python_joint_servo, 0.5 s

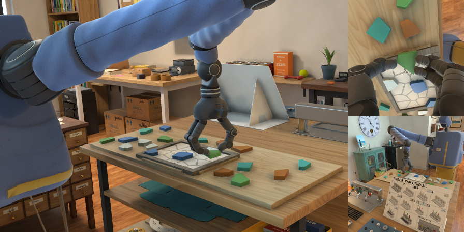R joints 122 51 -125 130 -71 9 -2, 577 -290 905, -2 -1 -100, -98 22 1, 39, tips 0 -32 159, 15 30 160, -15 30 160. Torso joints 615. Camera -273 -1322 1341, 55 80 -23, 81 -58 -6
arm.servo_j([2.127, 0.886, -2.184, 2.278, -1.240, 0.162, -0.041])
arm.gripper.move(0.039)
arm.move_thumb(0.000, -0.032, 0.159)
arm.move_index(0.015, 0.030, 0.160)
arm.move_middle(-0.015, 0.030, 0.160)
torso.move(0.615)

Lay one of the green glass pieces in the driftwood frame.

arm.servo_j([2.041, 0.661, -2.066, 2.268, -1.177, 0.164, 0.883])
arm.gripper.move(0.024)
arm.move_thumb(0.000, -0.027, 0.157)
arm.move_index(0.015, 0.026, 0.159)
arm.move_middle(-0.015, 0.027, 0.159)
